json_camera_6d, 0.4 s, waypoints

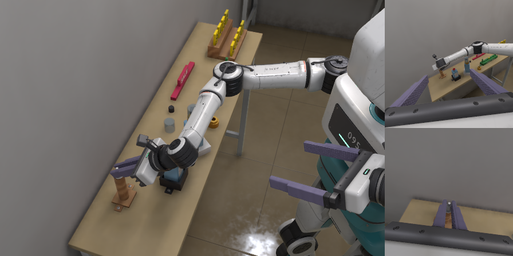R -216 123 1158, -75 23 62, 31 -71 64, 14. L 212 76 838, -72 -16 68, 66 -49 58, 128. Camera 1088, -1 -67 -75
{"right": {"position": [-0.216, 0.123, 1.158], "rotation": [-0.589, -0.668, -0.455, 0.310, -0.707, 0.635], "gripper": 0.014}, "left": {"position": [0.212, 0.076, 0.838], "rotation": [-0.236, -0.858, -0.456, 0.656, -0.487, 0.577], "gripper": 0.128}}

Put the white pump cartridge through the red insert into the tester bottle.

{"right": {"position": [-0.207, 0.032, 1.062], "rotation": [-0.597, -0.648, -0.473, 0.276, -0.720, 0.637], "gripper": 0.013}, "left": {"position": [0.212, 0.076, 0.838], "rotation": [-0.237, -0.858, -0.456, 0.655, -0.488, 0.578], "gripper": 0.128}}
